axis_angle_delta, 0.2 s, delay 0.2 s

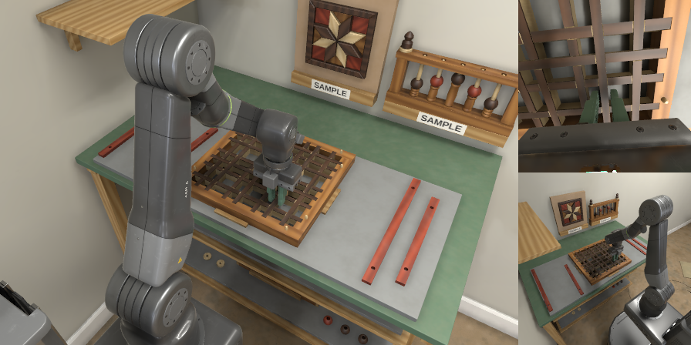R 470 -35 874, -1 0 -100, 0 -100 0, 18. Base. Camera -165 -384 1661, 61 39 -69, 53 -85 -1

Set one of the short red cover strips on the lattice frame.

position: 1.1 -6.2 3.2; gripper: 3.2
base: 0.0 0.0 0.0
